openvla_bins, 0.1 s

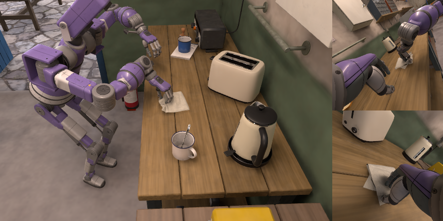R -7 -65 1309, 7 77 63, 89 24 -40, 29, tips 15 25 124, 21 69 125, 4 69 125, -12 69 122. L -77 -320 1405, 24 87 43, -62 -20 76, 36, tips 15 -21 124, 21 -72 125, 4 -72 125, -12 -72 122. Camera 1691, -2 -75 -66

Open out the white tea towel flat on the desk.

128 128 128 128 128 128 35 129 135 126 128 124 127 128 125 127 128 127 128 128 128 128 128 128 128 96 128 128 128 128 128 128 128 128 128 128 128 128
